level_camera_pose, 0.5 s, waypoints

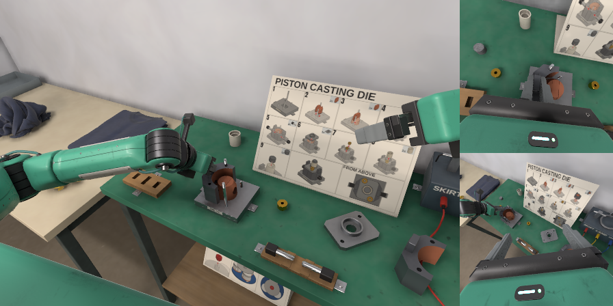R 219 232 330, -15 66 74, 98 -1 21, 110. L -103 518 613, 34 76 56, 85 0 -53, 14. Base. Camera 622, -5 61 79, 100 9 0
R555558333485566574598499521110 L474629403534576556585500447014 B500500500

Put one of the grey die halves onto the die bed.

R555558332485565574598499521110 L474630403535575556585499447000
